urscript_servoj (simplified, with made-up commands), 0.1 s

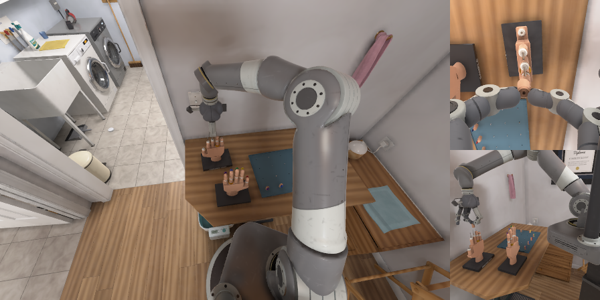R joints -17 39 40 84 -49 77 16, 509 427 284, 2 1 -100, 91 40 2, 8, tips 0 -18 158, 30 101 173, 0 13 160, -30 110 169. Torso joints 859. Base. Head 20 54. Camera 9 183 879, 55 20 -81, 34 -94 0
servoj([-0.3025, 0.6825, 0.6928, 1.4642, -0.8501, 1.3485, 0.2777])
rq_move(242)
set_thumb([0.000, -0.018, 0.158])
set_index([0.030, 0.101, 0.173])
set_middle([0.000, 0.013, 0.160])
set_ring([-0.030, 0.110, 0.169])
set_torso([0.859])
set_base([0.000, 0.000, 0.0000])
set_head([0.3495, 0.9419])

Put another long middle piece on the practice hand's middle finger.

servoj([-0.3160, 0.6938, 0.6902, 1.4600, -0.8513, 1.3334, 0.2955])
rq_move(255)
set_thumb([0.000, -0.016, 0.157])
set_index([0.030, 0.100, 0.174])
set_middle([0.000, 0.009, 0.158])
set_ring([-0.030, 0.111, 0.168])
set_base([0.000, 0.000, -0.0004])
